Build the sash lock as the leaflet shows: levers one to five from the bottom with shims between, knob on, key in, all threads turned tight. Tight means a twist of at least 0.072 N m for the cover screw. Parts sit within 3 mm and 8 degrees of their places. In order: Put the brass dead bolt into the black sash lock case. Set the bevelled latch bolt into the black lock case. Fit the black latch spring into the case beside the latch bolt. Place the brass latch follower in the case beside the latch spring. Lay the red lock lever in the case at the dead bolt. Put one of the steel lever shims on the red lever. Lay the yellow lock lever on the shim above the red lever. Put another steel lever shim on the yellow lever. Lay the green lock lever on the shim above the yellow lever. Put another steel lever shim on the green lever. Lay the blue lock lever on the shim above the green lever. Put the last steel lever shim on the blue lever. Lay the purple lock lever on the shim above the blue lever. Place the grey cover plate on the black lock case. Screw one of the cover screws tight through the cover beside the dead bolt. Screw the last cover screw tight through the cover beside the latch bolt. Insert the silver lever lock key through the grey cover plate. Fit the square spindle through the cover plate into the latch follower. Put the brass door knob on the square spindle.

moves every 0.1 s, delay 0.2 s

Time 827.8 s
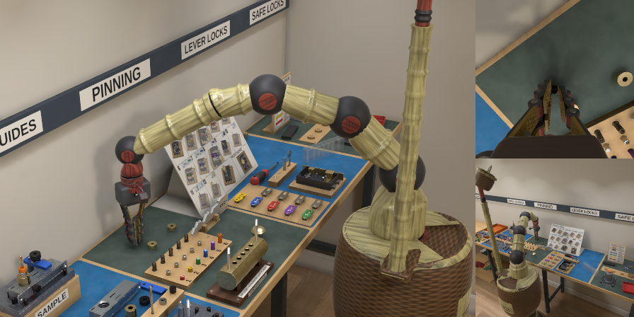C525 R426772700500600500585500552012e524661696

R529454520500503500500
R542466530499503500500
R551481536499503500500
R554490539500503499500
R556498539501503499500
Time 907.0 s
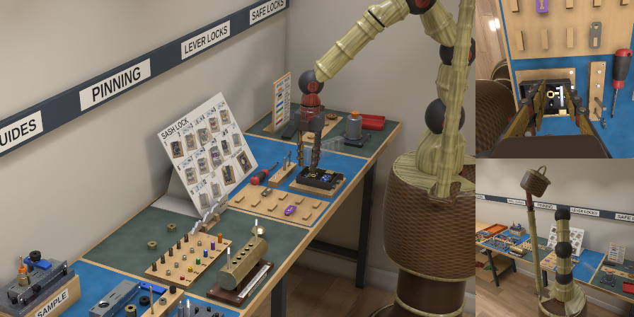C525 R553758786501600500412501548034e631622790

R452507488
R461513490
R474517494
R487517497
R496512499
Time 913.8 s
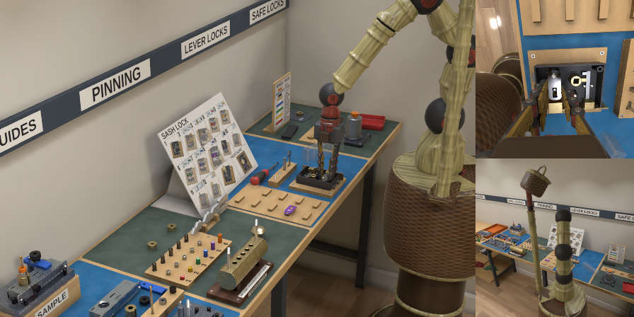C525 R576770792500600500412500547025e644620792

R502498500
R502491500
R501484500
R501481501
R500483498
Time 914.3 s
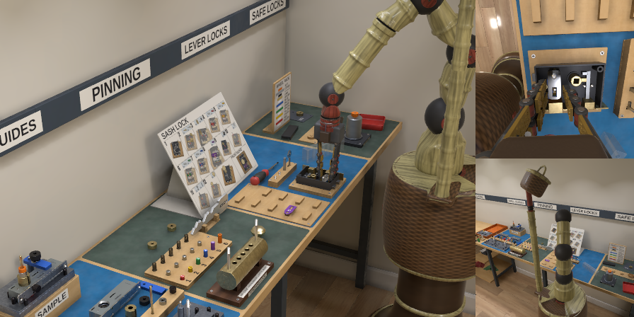C525 R576767792499600500412500547030e646619792

R490482485
R478483470500500500503
R470490458500499499500
R468499454500499499505
R467504453
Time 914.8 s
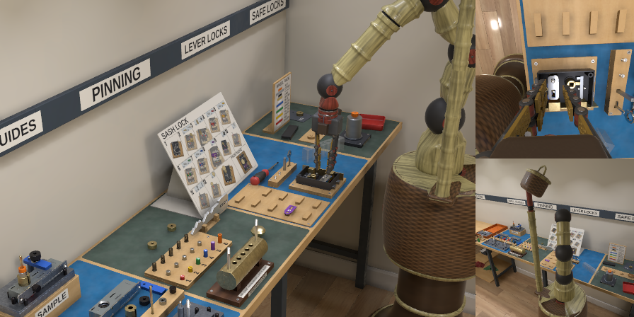C525 R570760784499600500412499547030e644618790

R467505453499500501503
R467504453499499501500
R468504454
R471505459
R476508466
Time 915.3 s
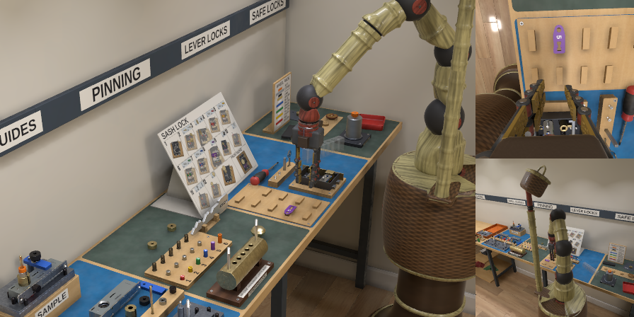C525 R552762760500600501411500546037e627625780

R485511479
R494512490499500501503
R500508498499500501503
R501502500499500501503
R501499501499500500503
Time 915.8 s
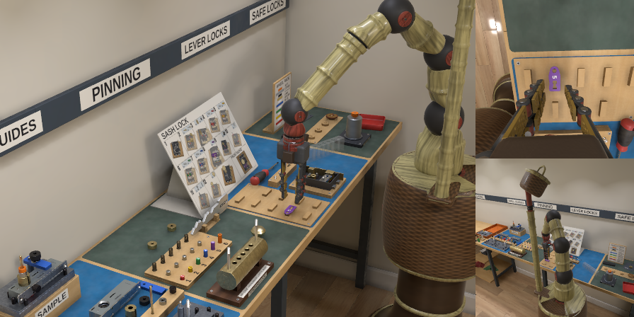C525 R543768747500600501411500545037e619630774

hold
hold
hold
hold
hold
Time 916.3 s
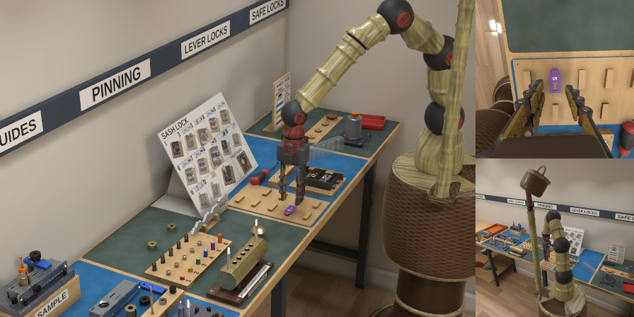C525 R543768748500600500411500545040e619630774

hold
R501508500500501501500
R502517500500503501500
R502519501
R501511500500501500500
R501504501
hold
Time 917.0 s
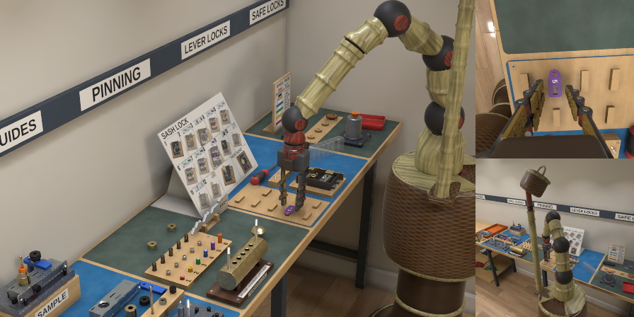C525 R543775748500600500412500548040e615633773

hold
R501498500500500500479
hold
R501499500
hold
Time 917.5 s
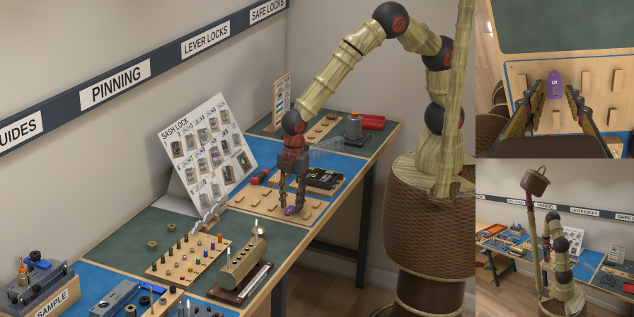C525 R543776748500600500412500548040e615633773

hold
hold
hold
hold
R501498500500500501492
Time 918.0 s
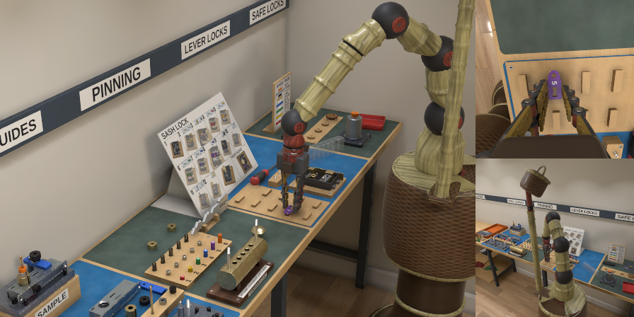C525 R543776748500600500412500548026e615633773

hold
R502498500500500500500
hold
hold
hold
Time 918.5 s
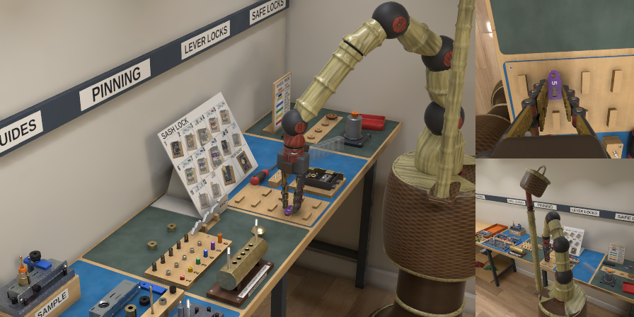C525 R543776747500600500412500548025e615633773

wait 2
R502487501
R503476503
R510468513
R520470525
R529476538
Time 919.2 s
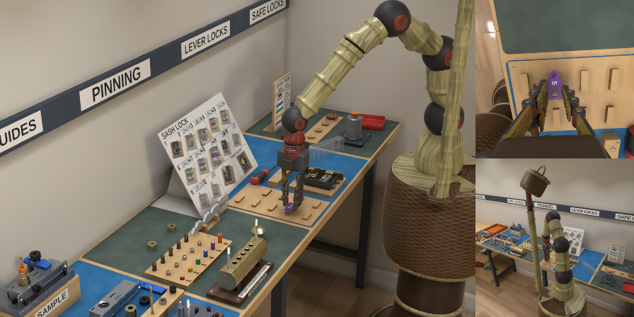C525 R543770748500600500412500548025e620629775

R535483547
R537488551
R537488551
R537488550502499499500
R537489549
